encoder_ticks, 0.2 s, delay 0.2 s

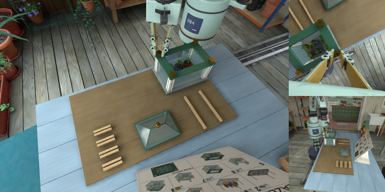R joints -8 30 123 0 27 159, 643 82 179, 0 0 -100, 48 -88 0, 26. Torso joints 167. Base. Camera 1099 393 680, -37 -34 -86, -66 75 -1
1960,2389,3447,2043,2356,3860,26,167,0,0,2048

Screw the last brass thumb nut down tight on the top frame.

1960,2388,3446,2043,2356,3655,41,167,0,0,2048
